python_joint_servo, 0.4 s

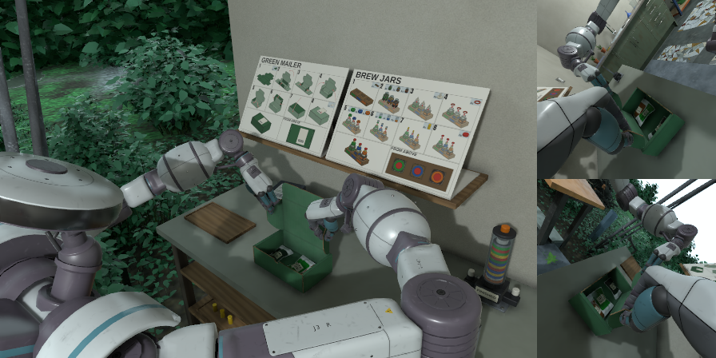R joints 124 46 -94 93 117 -50 -63, 801 -89 173, 30 10 -95, -10 99 8, 0, tips 21 49 153, 25 66 154, 9 54 82. L joints 99 39 -54 81 104 -80 -77, 829 145 174, 27 -16 -95, 31 95 -7, 0, tips 22 -49 152, 25 -67 154, 9 -55 82. Torso joints 381. Camera -79 -652 918, 67 58 -46, 63 -77 -7
right.servo_j([2.159, 0.794, -1.635, 1.629, 2.039, -0.865, -1.099])
right.gripper.move(0.000)
right.move_thumb(0.021, 0.049, 0.153)
right.move_index(0.025, 0.066, 0.154)
right.move_middle(0.009, 0.054, 0.082)
left.servo_j([1.734, 0.682, -0.937, 1.420, 1.820, -1.402, -1.352])
left.gripper.move(0.000)
left.move_thumb(0.022, -0.049, 0.152)
left.move_index(0.025, -0.067, 0.154)
left.move_middle(0.009, -0.055, 0.082)
torso.move(0.381)

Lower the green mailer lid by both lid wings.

right.servo_j([2.204, 0.842, -1.751, 1.827, 1.708, -0.577, -0.726])
right.move_thumb(0.022, 0.061, 0.149)
right.move_index(0.027, 0.054, 0.150)
right.move_middle(0.009, 0.056, 0.079)
left.servo_j([1.623, 0.781, -0.914, 1.654, 1.711, -1.137, -1.202])
left.move_thumb(0.023, -0.060, 0.149)
left.move_index(0.027, -0.055, 0.149)
left.move_middle(0.009, -0.056, 0.079)
